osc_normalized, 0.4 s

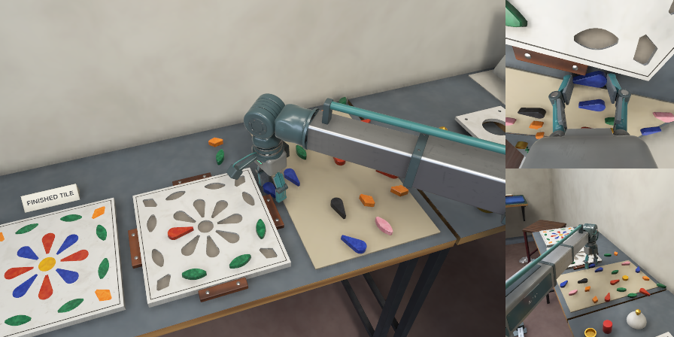R 687 438 20, 1 -7 -100, 99 14 0, 57. Base. Camera 69 776 780, 65 -30 -70, -46 -89 -4

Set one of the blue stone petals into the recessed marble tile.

[0.000, 0.000, 0.063, 0.000, 0.000, 0.000, 0.02, 0.000, 0.000, 0.000]
